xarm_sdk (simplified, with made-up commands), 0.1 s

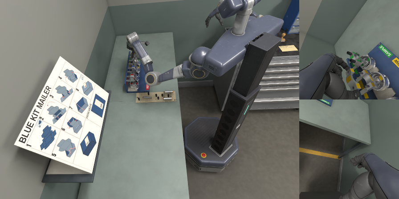R 421 -366 243, -23 -11 -97, 87 41 -26, 96, tips 15 -12 123, 21 106 124, 4 106 125, -13 107 122, -28 104 102. L 665 284 188, 17 20 -97, -77 64 0, 35, tips 15 -12 124, 15 -80 126, 7 -45 63, -10 -43 56, -22 -41 51. Base. Camera -405 883 1074, 54 -35 -77, -63 -77 -9
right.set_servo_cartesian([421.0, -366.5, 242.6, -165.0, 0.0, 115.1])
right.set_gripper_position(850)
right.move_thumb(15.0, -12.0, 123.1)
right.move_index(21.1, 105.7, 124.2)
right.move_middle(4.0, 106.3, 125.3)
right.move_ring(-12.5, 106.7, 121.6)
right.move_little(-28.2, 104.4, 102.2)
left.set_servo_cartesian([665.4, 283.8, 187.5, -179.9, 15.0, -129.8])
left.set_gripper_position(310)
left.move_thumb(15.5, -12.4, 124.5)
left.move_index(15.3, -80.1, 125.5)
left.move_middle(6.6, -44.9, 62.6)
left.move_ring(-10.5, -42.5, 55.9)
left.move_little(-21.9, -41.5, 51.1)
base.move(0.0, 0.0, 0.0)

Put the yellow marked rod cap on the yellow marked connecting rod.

right.set_servo_cartesian([421.2, -366.4, 242.5, -164.9, 0.0, 115.1])
left.set_servo_cartesian([665.2, 280.2, 177.9, -180.3, 15.3, -130.4])
left.set_gripper_position(177)
left.move_thumb(15.9, -27.4, 122.6)
left.move_index(16.6, -64.1, 123.4)
left.move_middle(6.6, -44.9, 62.5)
left.move_ring(-10.7, -42.8, 55.5)
left.move_little(-21.1, -40.6, 51.9)
base.move(-0.1, 0.2, 0.0)
